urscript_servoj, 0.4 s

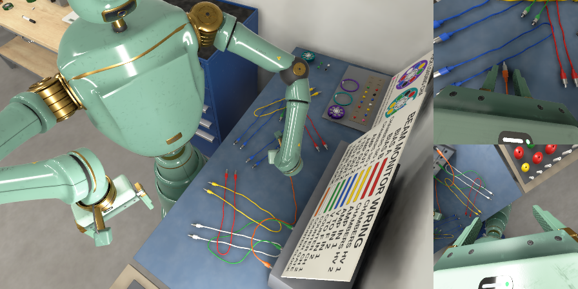R joints 120 48 -100 109 -108 115 -159, 419 -223 405, 0 0 -100, 0 -100 0, 110. L joints 64 39 -105 78 120 -117 51, 323 340 22, -55 38 -74, 56 83 1, 33. Torso joints 428. Base. Camera 749 -115 993, -52 23 -82, 55 83 -11
servoj([2.0924, 0.8446, -1.7497, 1.8955, -1.8936, 2.0052, -2.7716]) # right
rq_move(0) # right
servoj([1.1227, 0.6730, -1.8353, 1.3593, 2.0859, -2.0340, 0.8951]) # left
rq_move(180) # left
set_torso([0.428])
set_base([0.000, 0.000, 0.0000])

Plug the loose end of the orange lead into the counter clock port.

servoj([2.0919, 0.8421, -1.7499, 1.8929, -1.8937, 2.0052, -2.7719]) # right
servoj([1.1011, 0.6554, -1.8295, 1.3187, 2.0687, -2.0189, 0.8682]) # left
rq_move(188) # left
set_base([0.000, 0.000, -0.0001])
